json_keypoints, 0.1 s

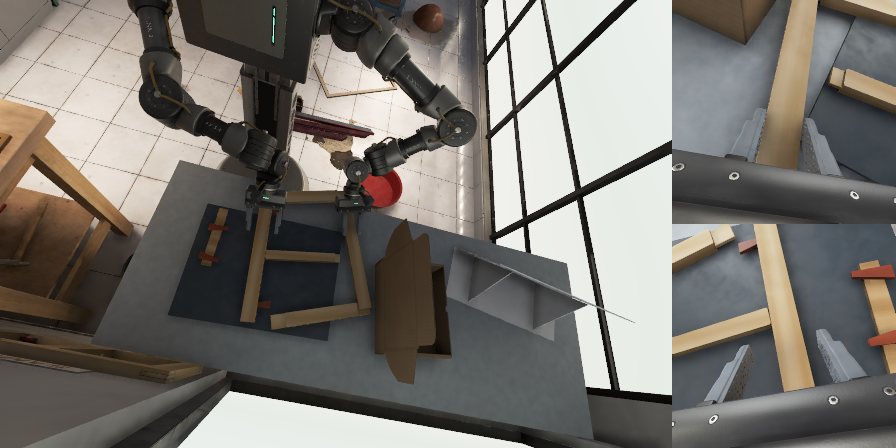R 525 183 929, 63 11 -77, 16 -99 0, 70. L 429 455 883, 65 27 -71, 39 -92 1, 40. Base. Camera 859 294 1803, -43 10 -90, -23 95 21
{"right": {"points": [449.4, 169.8, 1020.9, 518.0, 227.0, 928.9, 532.6, 138.0, 928.7]}, "left": {"points": [350.7, 422.5, 967.8, 440.6, 427.5, 883.1, 417.3, 482.4, 882.6]}, "base": [0.0, 0.0, 0.000]}

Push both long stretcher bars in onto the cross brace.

{"right": {"points": [450.0, 168.8, 1018.4, 518.7, 225.7, 926.3, 533.3, 136.6, 926.4]}, "left": {"points": [351.3, 420.8, 968.4, 439.0, 431.1, 883.5, 419.5, 477.0, 883.6]}}
